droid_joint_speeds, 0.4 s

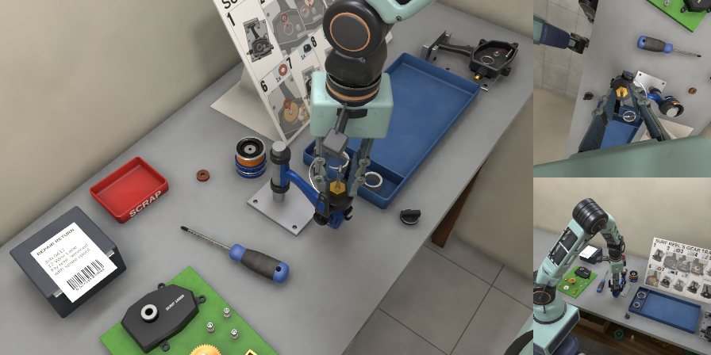R joints 55 32 43 125 -37 36 -117, 398 -122 144, 0 0 -100, 76 66 0, 31. Torso joints 443. Base. Camera 138 285 746, 44 -44 -78, -72 -69 -2

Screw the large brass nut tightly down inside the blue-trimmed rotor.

[0.00, 0.00, 0.00, 0.00, 0.00, 0.01, -0.01, 1.00, 0.000, 0.000, 0.000, 0.000]
